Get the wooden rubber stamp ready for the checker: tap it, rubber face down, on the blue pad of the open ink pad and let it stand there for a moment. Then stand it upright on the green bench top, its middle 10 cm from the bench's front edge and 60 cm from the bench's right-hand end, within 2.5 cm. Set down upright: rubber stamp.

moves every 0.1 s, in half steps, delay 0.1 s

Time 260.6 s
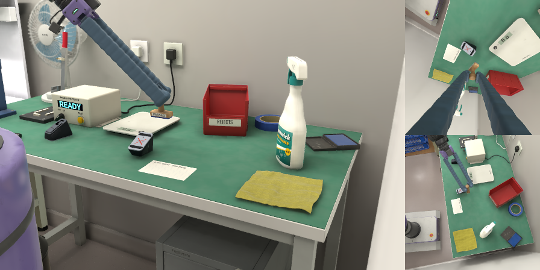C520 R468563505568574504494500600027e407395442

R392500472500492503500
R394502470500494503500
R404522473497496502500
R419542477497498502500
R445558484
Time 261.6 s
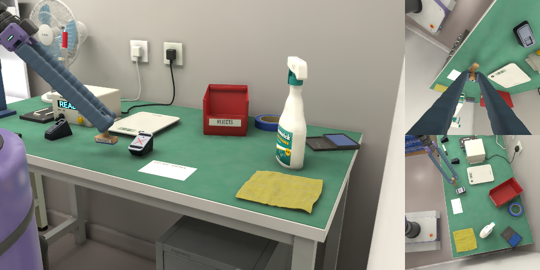C520 R438579497566574508488500599027e384404444

hold
hold
hold
R500500500
hold
hold
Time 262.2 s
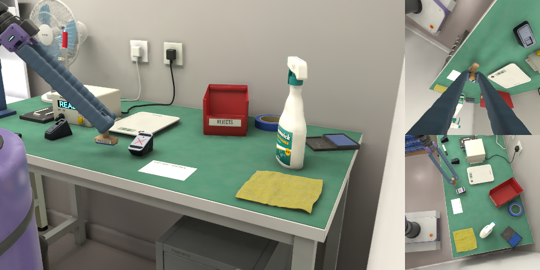C520 R438580497566574508488500599027e385404444

hold
R500504497
R500514497
R500520500
R500522500500498500500
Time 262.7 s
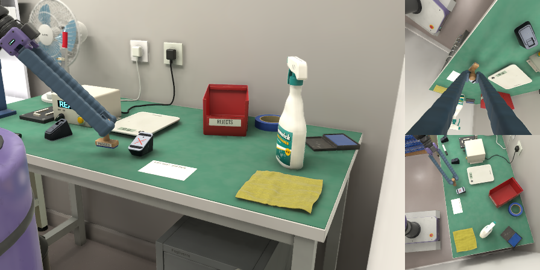C520 R438583497566574508488500599027e384406445

R499520498
R499518498
R499512498
R500508500
hold
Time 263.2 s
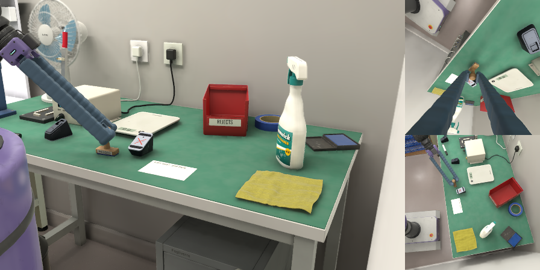C520 R438587497566574508487500599027e383409448

hold
R499502498499500498540
R499502498500500500540
R499502498500500500540
R502496499500500500525
